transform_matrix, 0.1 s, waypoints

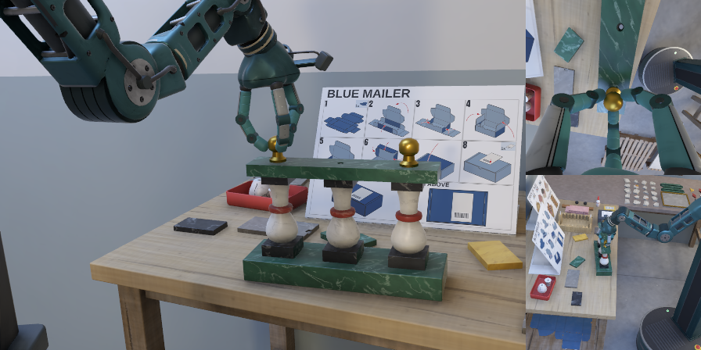R 512 -305 231, -2 -7 -100, -69 72 -4, 27, tips 0 -22 151, 19 11 151, -19 11 152. Base. Camera -441 -268 428, 97 -1 -25, -3 -100 -6
matrix: -0.724 -0.689 -0.018 0.512 -0.687 0.724 -0.070 -0.305 0.061 -0.038 -0.997 0.231; gripper: 0.027; thumb: 0.000 -0.022 0.151; index: 0.019 0.011 0.151; middle: -0.019 0.011 0.152
base: 0.000 0.000 0.000

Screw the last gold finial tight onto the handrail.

matrix: -0.952 -0.303 -0.046 0.512 -0.301 0.953 -0.045 -0.305 0.058 -0.029 -0.998 0.230; gripper: 0.010; thumb: 0.000 -0.015 0.149; index: 0.009 0.006 0.147; middle: -0.009 0.005 0.148
